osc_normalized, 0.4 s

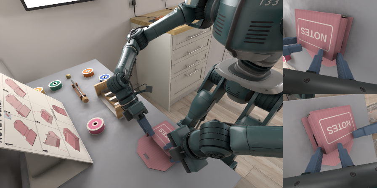R 493 -22 824, -16 59 -79, 7 80 59, 36. L 485 90 824, 11 -50 -86, 9 86 -50, 32. Camera 677 289 1293, -38 -68 -63, -84 54 -9

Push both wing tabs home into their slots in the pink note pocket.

[0.001, -0.003, 0.002, 0.000, 0.000, 0.000, 0.34, 0.002, 0.003, -0.012, -0.107, -0.011, 0.000, 0.42]
